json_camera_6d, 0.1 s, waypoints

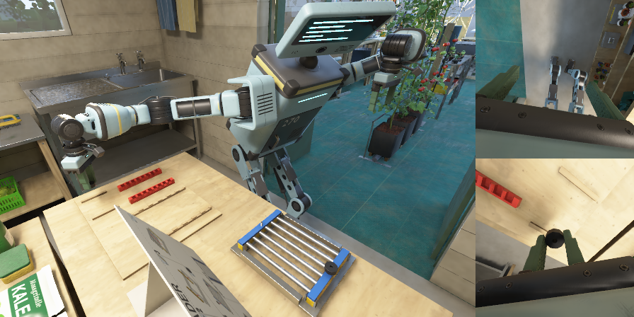R -514 84 863, 2 86 51, 1 51 -86, 29. L 547 -208 954, 2 86 52, -81 32 -50, 110. Base. Camera 597, -2 -86 -51
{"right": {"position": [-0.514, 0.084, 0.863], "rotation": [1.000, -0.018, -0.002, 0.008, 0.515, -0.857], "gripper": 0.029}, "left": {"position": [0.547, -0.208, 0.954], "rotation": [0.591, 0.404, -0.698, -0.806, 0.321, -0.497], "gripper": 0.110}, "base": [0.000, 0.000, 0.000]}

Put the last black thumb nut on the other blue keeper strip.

{"right": {"position": [-0.435, 0.071, 0.834], "rotation": [0.950, -0.179, 0.257, 0.313, 0.487, -0.815], "gripper": 0.018}, "left": {"position": [0.548, -0.209, 0.953], "rotation": [0.591, 0.400, -0.700, -0.806, 0.318, -0.499], "gripper": 0.110}, "base": [0.000, 0.000, 0.000]}
